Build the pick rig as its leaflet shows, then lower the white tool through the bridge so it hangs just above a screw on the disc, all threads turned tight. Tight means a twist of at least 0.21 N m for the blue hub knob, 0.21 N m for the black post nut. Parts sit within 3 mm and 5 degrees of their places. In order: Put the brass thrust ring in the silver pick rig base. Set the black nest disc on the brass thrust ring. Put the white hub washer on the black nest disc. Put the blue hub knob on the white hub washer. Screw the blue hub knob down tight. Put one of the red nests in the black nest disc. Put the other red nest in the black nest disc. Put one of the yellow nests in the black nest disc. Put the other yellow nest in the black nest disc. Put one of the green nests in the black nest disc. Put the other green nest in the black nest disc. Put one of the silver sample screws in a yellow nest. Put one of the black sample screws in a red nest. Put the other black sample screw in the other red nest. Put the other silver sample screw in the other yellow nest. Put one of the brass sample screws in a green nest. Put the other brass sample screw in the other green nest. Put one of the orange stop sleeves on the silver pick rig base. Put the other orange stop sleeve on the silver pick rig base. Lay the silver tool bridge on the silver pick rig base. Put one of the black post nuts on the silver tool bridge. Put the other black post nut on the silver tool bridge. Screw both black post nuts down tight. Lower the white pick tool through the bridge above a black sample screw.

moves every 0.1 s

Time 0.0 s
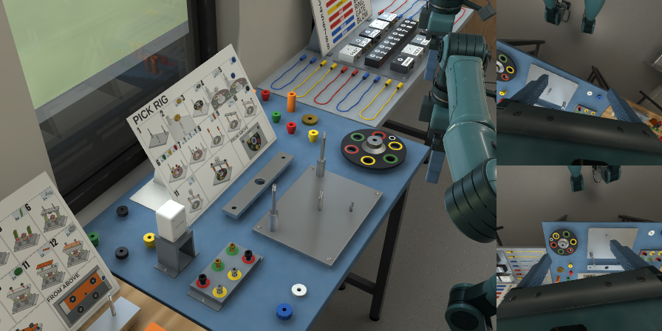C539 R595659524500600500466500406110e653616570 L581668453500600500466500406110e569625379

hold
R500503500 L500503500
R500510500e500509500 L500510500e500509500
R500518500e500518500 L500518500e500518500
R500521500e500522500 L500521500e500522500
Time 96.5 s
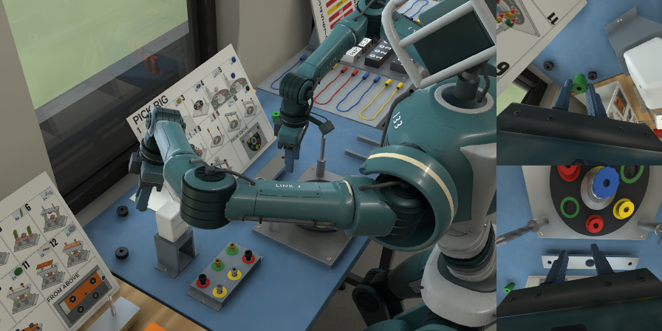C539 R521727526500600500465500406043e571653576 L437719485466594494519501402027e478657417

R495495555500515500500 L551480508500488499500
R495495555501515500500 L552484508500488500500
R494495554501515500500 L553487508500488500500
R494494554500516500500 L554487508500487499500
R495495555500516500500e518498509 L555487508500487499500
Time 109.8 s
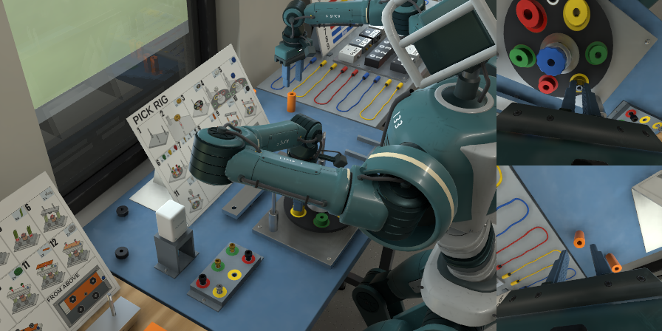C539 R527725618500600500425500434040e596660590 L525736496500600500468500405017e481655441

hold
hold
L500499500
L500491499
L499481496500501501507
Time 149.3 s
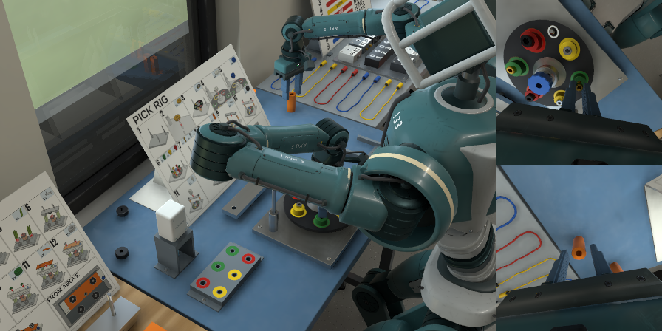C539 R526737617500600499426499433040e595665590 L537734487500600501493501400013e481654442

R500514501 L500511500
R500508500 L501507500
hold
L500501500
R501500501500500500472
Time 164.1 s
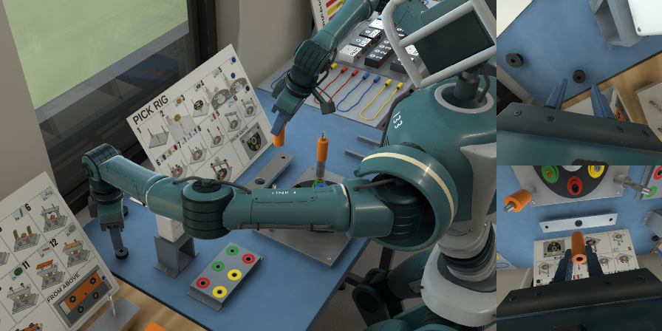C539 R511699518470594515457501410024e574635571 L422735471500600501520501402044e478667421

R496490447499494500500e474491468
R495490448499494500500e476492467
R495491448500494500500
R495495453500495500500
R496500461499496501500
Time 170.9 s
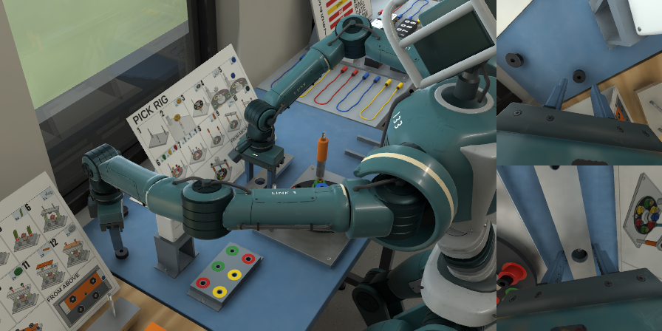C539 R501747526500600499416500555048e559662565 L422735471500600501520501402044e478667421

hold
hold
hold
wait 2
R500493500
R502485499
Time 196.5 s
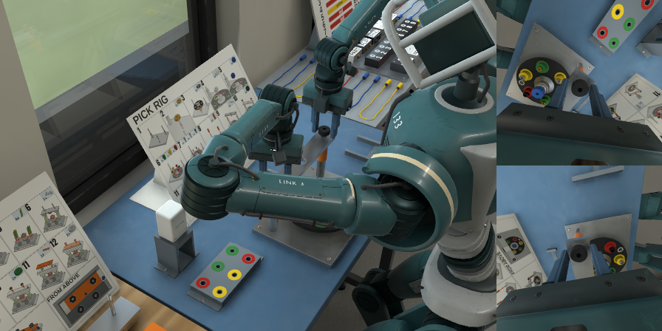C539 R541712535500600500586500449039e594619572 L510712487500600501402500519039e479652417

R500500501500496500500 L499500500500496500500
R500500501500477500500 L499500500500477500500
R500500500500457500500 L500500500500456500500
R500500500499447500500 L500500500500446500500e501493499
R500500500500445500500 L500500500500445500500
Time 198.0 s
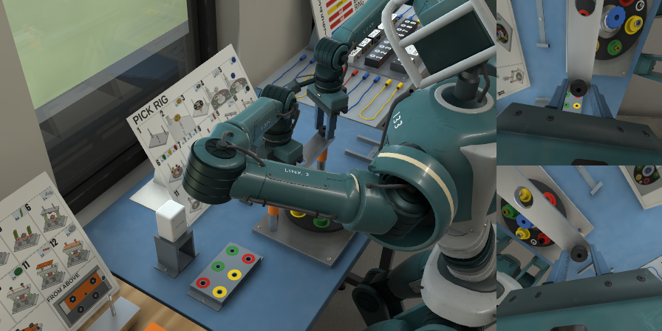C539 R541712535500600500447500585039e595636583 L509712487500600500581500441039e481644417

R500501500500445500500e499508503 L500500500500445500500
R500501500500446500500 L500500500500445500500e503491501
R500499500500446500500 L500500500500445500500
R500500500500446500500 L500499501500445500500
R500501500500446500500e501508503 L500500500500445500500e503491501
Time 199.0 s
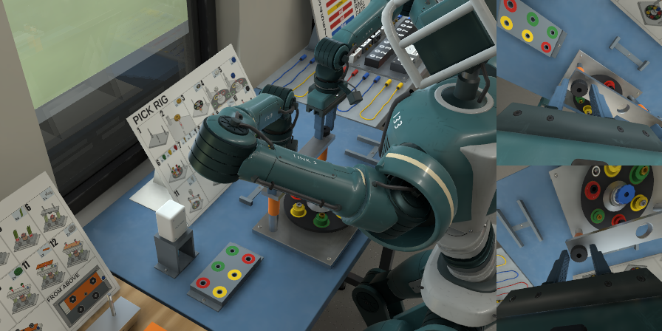C539 R541712535500600500447500415039e595645587 L509712487500600500515500599039e485634419

R500500500500445500500e499506502 L500500500500444500500e505488502
R500500500500445500500 L500500500500444500500
R500500500500445500500 L500499500500445500500
R500500500500449500500 L500500499500449500500
R500500500500467500500e500502500 L500500500500467500500
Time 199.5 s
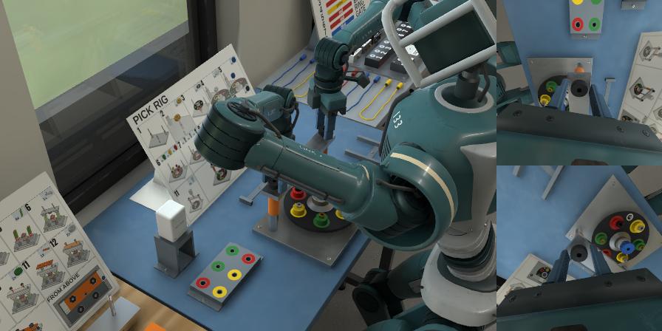C539 R541712535500600500539500408039e594649588 L509712487500600500427500568039e488629420

L500500500500488500500e503495502
L500500500500498500500
R500500500500500500476 L500500500500500500476
hold
hold
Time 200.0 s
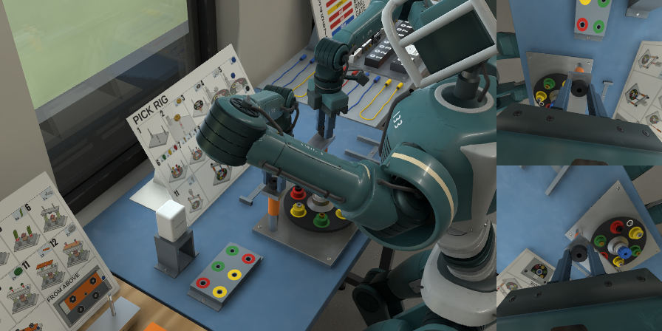C539 R541712535500600500544500410029e594648588 L509712487500600500424500565029e488628420

R500500500
R500500500500504500500 L500500500500504500500
R500500500500524500500 L500500500500523500500
R500500500500544500500 L500500500500544500500
R500500500500553500500e500492497 L500500500500554500500
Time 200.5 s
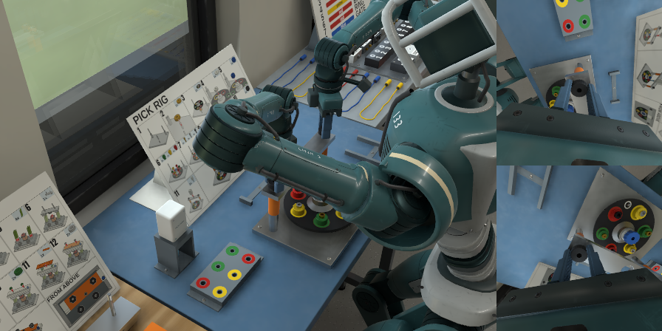C539 R541712535500600500502500400028e594648588 L509712487500600500458500591028e487630419

R500500500500556500500 L500500500500556500500
R500500500500557500500 L500500500500556500500
R500500500500556500500 L501500500500556500500e496508499
R500500500500556500500 L501500500500556500500
R500500500500557500500e501490497 L501500500500557500500
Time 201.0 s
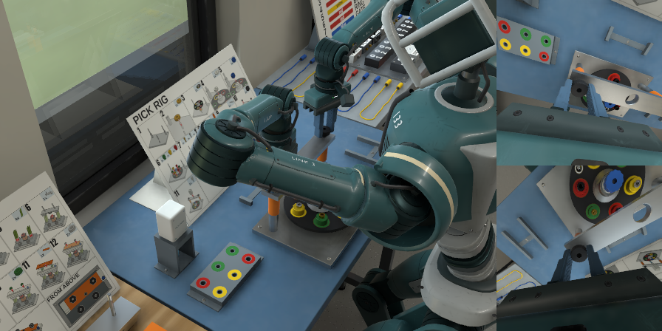C539 R541712535500600500414500448028e595644587 L509712487500600500557500582028e484636418

R500500500500556500500 L501500500500557500500
R500500500500556500500 L501500500500556500500
R500500500500556500500e499491496 L500500500500556500500e497507499
R500500500500556500500 L500500500500556500500
R500500500500556500500 L500500500500556500500
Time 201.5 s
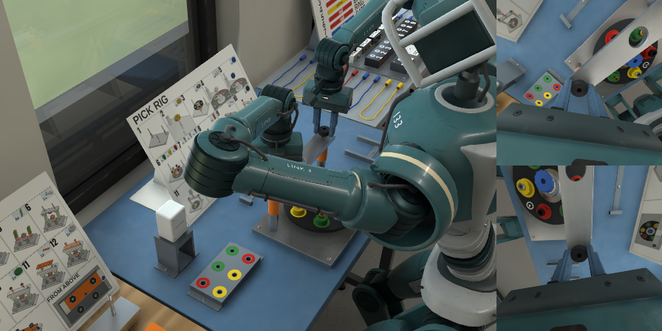C539 R541712535500600500412500547028e595640585 L509712487500600500600500492028e482641418

R500500500500556500500e500490495 L501500500500556500500
R500500500500557500500 L501500500500557500500e498506499
R500500500500557500500 L500500500500557500500
R500500500500556500500 L500500500500556500500
R500500500500557500500e499489494 L500500500500556500500e498506499
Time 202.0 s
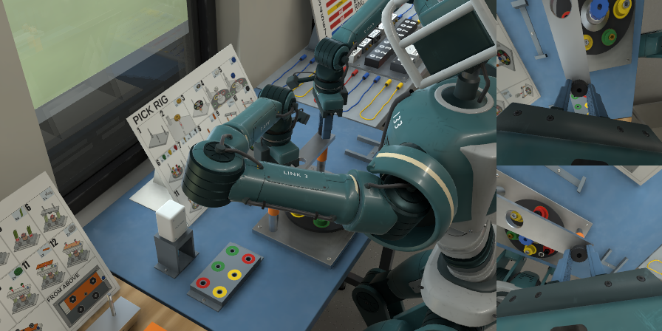C539 R541712535500600500497500600028e595635583 L509712487500600500544500410028e481646418

R500500500500556500500 L500500500500556500500
R500500500500556500500 L500500500500557500500
R500500500500556500500e500488493 L500500500500556500500e499505499
R500500500500557500500 L500500500500556500500
R500500500500557500500e500486491 L500500500500557500500
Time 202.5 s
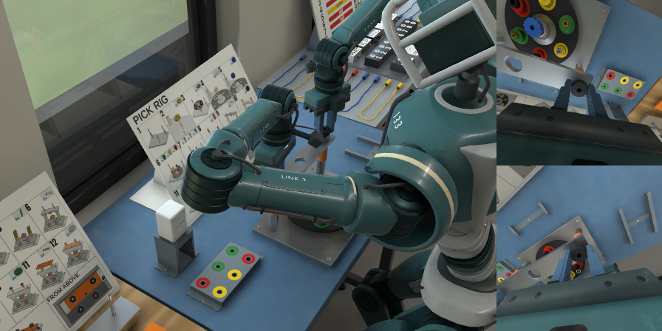C539 R541712535500600500585500553028e595628579 L509712487500600500444500417028e480649417

R500500500500556500500 L500500500500557500500
R500500500500556500500 L501500500500556500500
R500500500500556500500e499485489 L501500500500556500500e499504500
R500500500500555500500 L501500500500556500500
R500500500500552500500 L501500500500552500500
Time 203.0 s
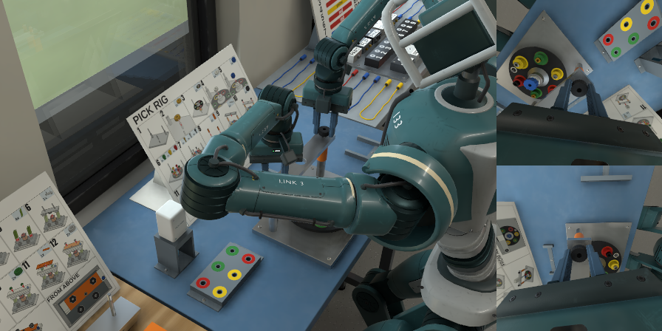C539 R541712535500600500589500455028e594621574 L509712487500600501400500505028e479652417

R500500500500533500500 L501500500500533500500
R500500500500512500500 L501500500500513500500
R500500500500502500500
hold
R500500500500500500511 L501500500500499500511
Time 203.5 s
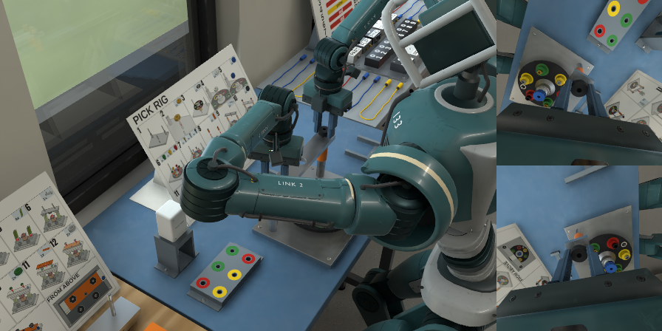C539 R541712535500600500578500438028e594618572 L509712487500600501403500526028e479653417

hold
hold
hold
R500500500500496500500 L500500500500496500500
R500500500500477500500 L500500500500477500500e501495500
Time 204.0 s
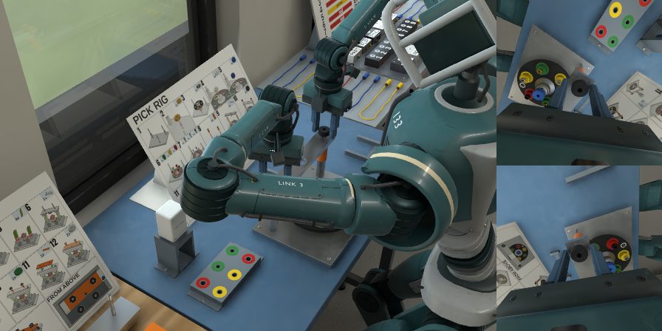C539 R541712535500600500582500443039e594619572 L510712487500600501402500519039e479653417

R500500500500456500500 L500500500500456500500
R500500500500446500500 L499500501500446500500
R500500500500445500500e501513510 L500500500500445500500e501494500
R500500500500444500500 L500500500500444500500
R500500500500443500500 L500500500500443500500e501492498
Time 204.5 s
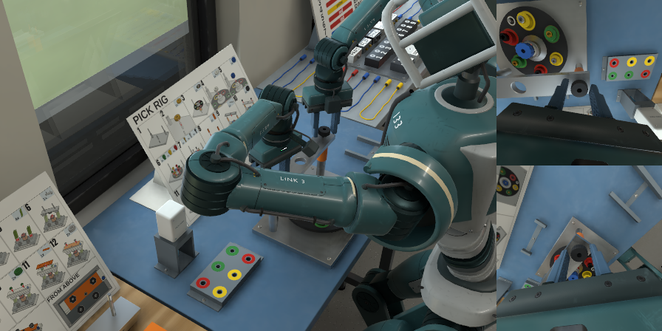C539 R541712535500600500593500538039e594626577 L510712487500600500431500428039e480650418

R500500500500443500500 L500500500500443500500
R500500500500444500500 L500500500500444500500
R500501500500444500500e501511507 L500500500501444500500e502493499
R500501501499444500500 L500500500501443500500
R500500500500444500500 L500500500500444500500
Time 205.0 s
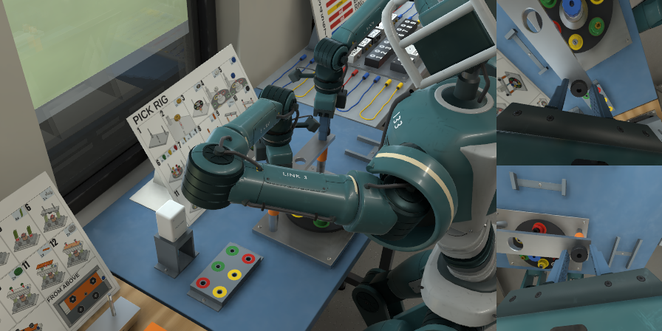C539 R541712535500600500514500599039e595633582 L510712487500600501528501404039e480647417

R500500500500444500500e500509505 L500500500500444500500e502492501
R500500500500445500500 L500500500500444500500
R500500500500444500500 L500499500500444500500
R500500500500444500500e500509504 L500500500500444500500e503492500
R500500500500444500500 L500500500501444500500
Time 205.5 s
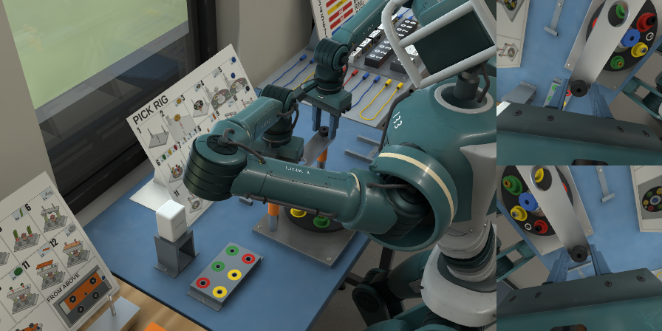C539 R541712535500600500422500563039e595638584 L509712487500600500597500475039e482643418

R500500500499444500500 L500500500501444500500
R500500500499443500500e500508503 L500500500500443500500e503491501
R500500500500443500500 L500500500500443500500
R500500500500444500500 L500500500500444500500
R500500500500445500500e499507502 L500500500500444500500e504490502
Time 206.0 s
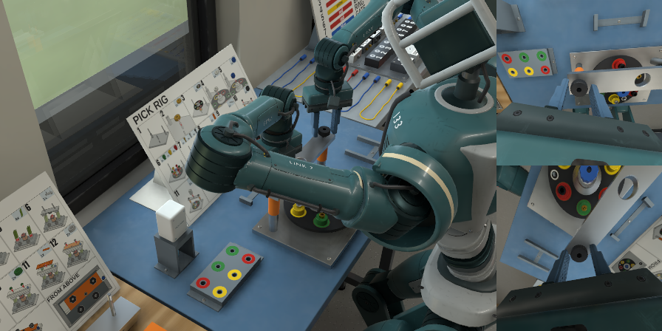C539 R541712535500600500406500465039e595643586 L509712487500600500571500571039e483639418

R500500500500444500500 L500500500500444500500
R501500500500443500500 L500500500500444500500
R500501500500443500500e500506502 L500500500500444500500e505488502
R499500500500445500500 L500500500500444500500
R500500500500444500500 L500499500500443500500
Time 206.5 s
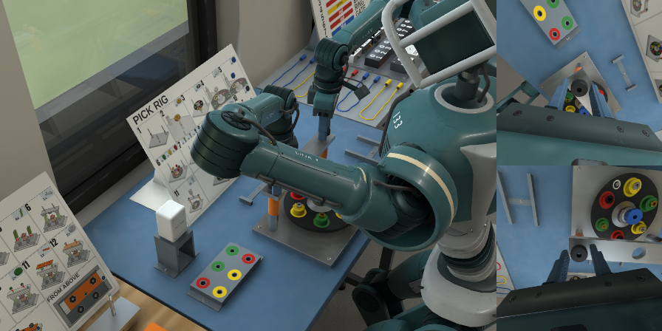C539 R541712535500600500483500401039e594646587 L510712487500600500475500597039e486633419

R500500500500444500500e500506502 L500500500500443500500e506488502
R500500500500447500500 L500500500500447500500
R500500500500466500500 L500500500500467500500
R500500500500488500500 L500500500500489500500
L500500500500498500500
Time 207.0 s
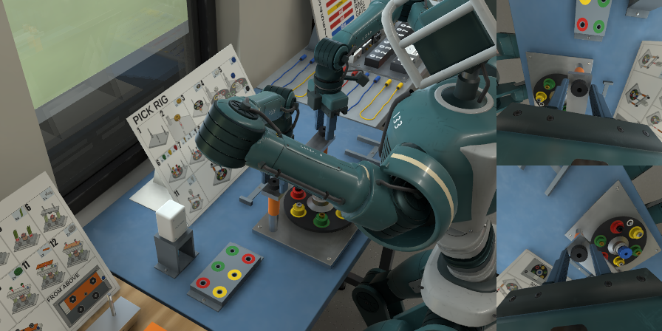C539 R541712535500600500543500410039e594649588 L509712487500600500424500565039e488629420

R500500500500500500476 L500500500500500500476
hold
hold
hold
hold
hold
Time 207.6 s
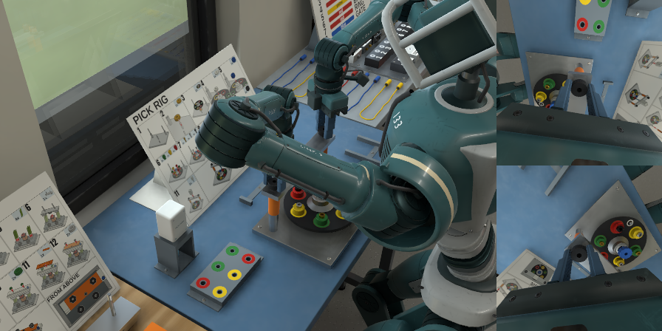C539 R541712535500600500543500410028e594649588 L509712487500600500424500565028e488629420

R500500500500504500500 L500500499500504500500
R500500500500524500500 L500500499500523500500
R500500500500544500500e500493498 L500500499500544500500
R500500500500554500500 L500500500500554500500
R500500500500556500500 L500500500500557500500
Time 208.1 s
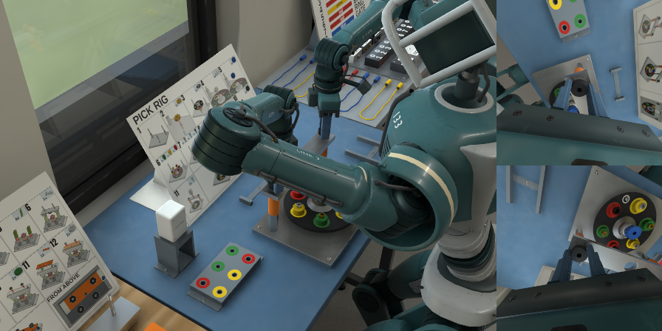C539 R541712535500600500501500400028e594647587 L509712487500600500458500591028e486632419

R500500500500556500500e500492498 L500500500500557500500e496510498
R500500500500557500500 L500500500500557500500
R500500500500557500500 L500500500500556500500
R500500500500556500500e500492497 L500500500500556500500
R500500500500557500500 L500500500500557500500
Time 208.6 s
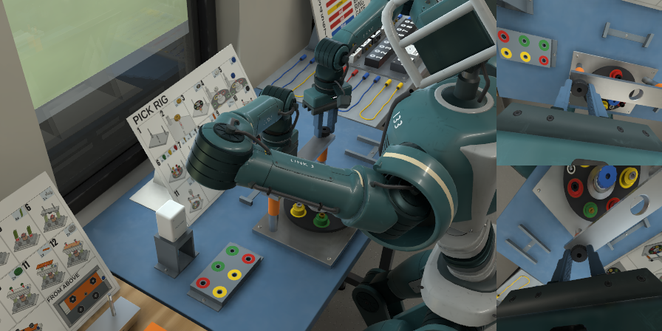C539 R541712535500600500409500458028e595643586 L509712487500600501566500575028e483638418

R500500500500556500500 L500500500500556500500e498507501
R500500500500556500500 L500500500500556500500
R500500500500556500500e500490496 L500500500500556500500
R500500500500556500500 L500500500500556500500
R500500500500556500500 L500500500500556500500
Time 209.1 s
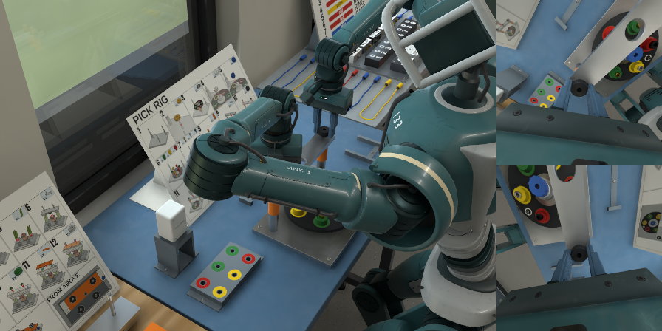C539 R541712535500600500418500557028e595639585 L509712487500600501598500482028e482643417

R500500500500556500500e499490495 L501500500500556500500e498505501
R500500500500556500500 L501500500500556500500
R500500500500557500500 L501500500500557500500
R500500500500557500500e500489494 L501500500500557500500
R500500500500557500500 L501500500500557500500
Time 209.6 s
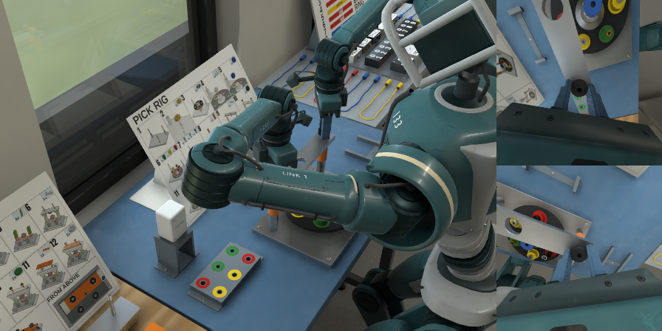C539 R541712535500600500507500600028e595634582 L509712487500600500534500406028e480647417

R500500500500557500500 L501500500500557500500e499504500
R500500500500556500500e500488493 L501500500500556500500
R500500500500556500500 L501500500500556500500
R500500500500556500500 L501500500500556500500
R500500500500557500500e499486491 L501500500500557500500e499505499
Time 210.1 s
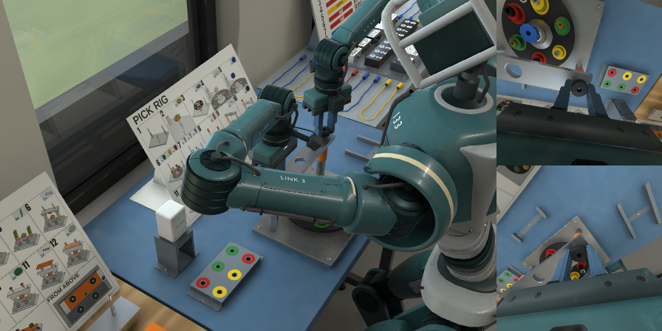C539 R541712535500600500590500543028e595628579 L509712487500600500436500423028e480650418

R500500500500556500500 L501500500500556500500
R500500500500556500500 L501500500500556500500
R500500500500556500500e499484488 L501500500500557500500e499505499
R500500500500552500500 L501500500500553500500
R500500500500533500500 L501500500500533500500
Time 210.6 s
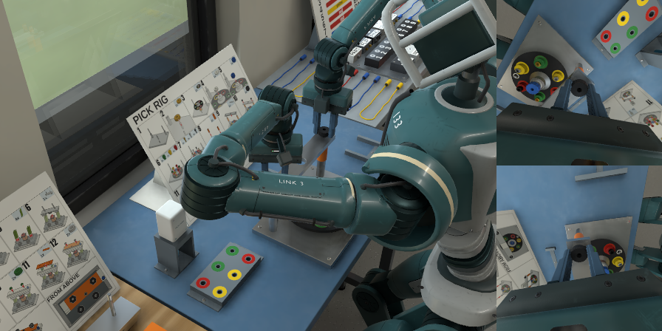C539 R541713535500600500589500454028e594620573 L509712487500600500400500506028e479653418

hold
R500500500500502500500 L501500500500502500500
hold
R500500500500500500511 L501500500500500500511
hold
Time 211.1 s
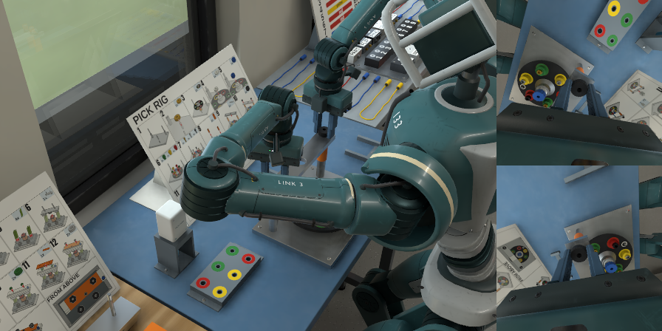C539 R541713535500600500578500437031e594619572 L510712487500600500403500526032e479653418

L500500500
hold
R500500500500496500500 L499500500500496500500
R500500500500477500500 L500500500500477500500
R500500500500456500500 L500500500500456500500e501494499
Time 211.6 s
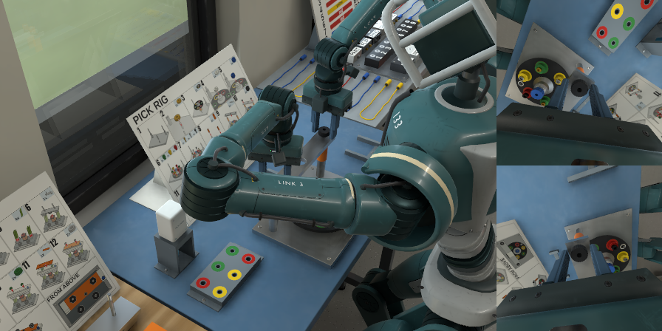C539 R541712535500600500581500442039e594620573 L509712487500600500402500520039e479653418

R500500500500446500500 L500500500500446500500
R500500500500444500500 L500499500500444500500
R500500500500444500500e501513510 L500500500500444500500e501494499
R500500501500444500500 L500500500500444500500
R500500500500443500500 L500500500501443500500
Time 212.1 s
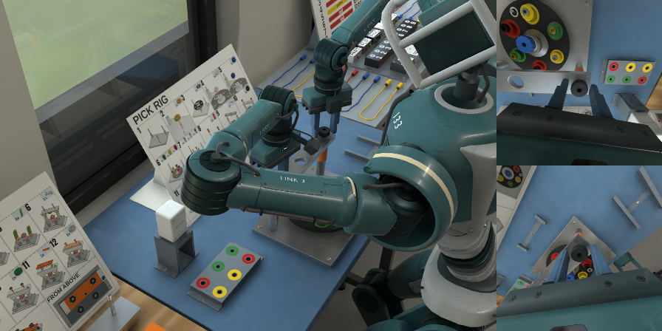C539 R541712535500600500593500537039e595628579 L509712487500600500430500428039e480650418

R500501500500443500500e500511507 L500500500501443500500e502493499
R500500500500444500500 L500500500500444500500
R500500500500444500500 L500500500500444500500
R500500500499444500500e501511506 L500500500500444500500e501493500
R500500500499444500500 L500500500500444500500
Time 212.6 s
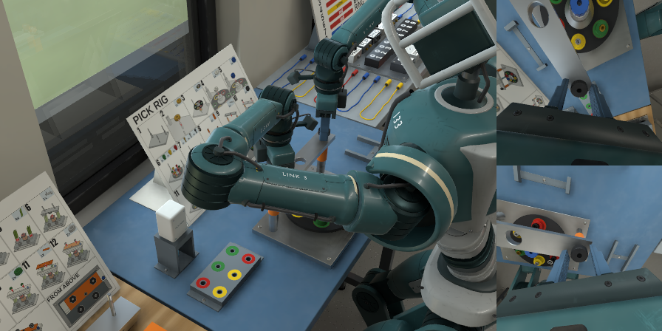C539 R541713535500600500504500600039e595634582 L509712487500600500537500407039e480646418

R500500500500444501500 L500500500500444500500e502492500
R500501500500443500500 L500500500501443500500
R500500500500444500500e499508503 L500500500501444500500e503491500
R500500500500444500500 L500500500500444500500
R500500500500443500500 L500500500500444500500
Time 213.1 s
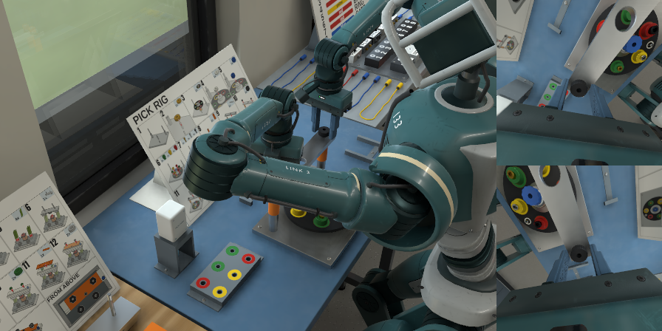C539 R541712535500600500422500563039e595640585 L509712487500600501597500475039e482642418

R500500500500444500500e500508503 L500500500500444500500e503492500
R500500500500444500500 L500500500500444500500
R500500500500444500500 L500500500500444500500
R500500500500443500500e500506502 L500500500500444500500e503490501
R500500500500443500500 L500500500500443500500
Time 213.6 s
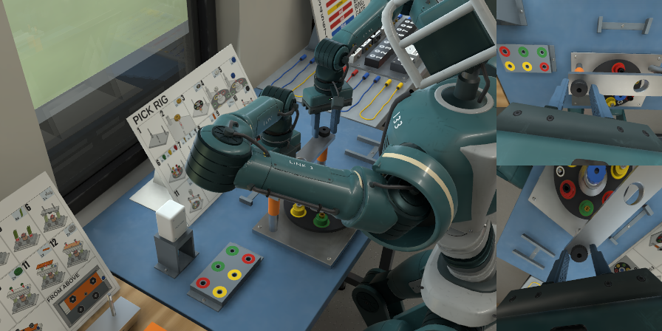C539 R541712535500600500411500455039e595644586 L509713487500600500564500577039e483638418

R500500500500444500500 L500499500500443500500
R500501500500444500500e499507502 L500500500500444500500e505489501
R500500500500444500500 L500500500500444500500
R500500500500444500500 L500500500500445500500
R500500500500444500500e499505501 L500500500500444500500e506488502
